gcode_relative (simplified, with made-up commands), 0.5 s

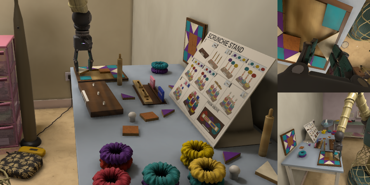R 644 125 44, 0 0 -100, -96 26 0, 49. Base. Camera 110 -1238 474, 49 79 -36, 85 -52 3

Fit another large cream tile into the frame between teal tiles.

G91 G1 X-1.1 Y0.9 Z-10.3 A0.0 B0.0 C0.0 S45.2
